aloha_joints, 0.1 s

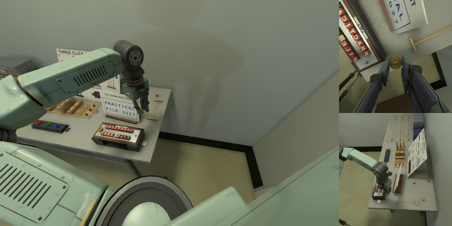R joints -53 109 77 118 67 92 -97, 625 -71 935, 1 0 -100, 48 -87 0, 23. Torso joints 610. Base. Camera 227 -32 1338, 61 -27 -75, -41 -91 0
[-0.925, 1.909, 1.344, 2.058, 1.176, 1.603, -1.685, 0.19, 0.610, 0.000, 0.000, 0.000]

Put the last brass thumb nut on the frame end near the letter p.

[-1.064, 1.867, 1.335, 2.208, 1.191, 1.577, -1.897, 0.00, 0.611, 0.000, 0.000, 0.000]
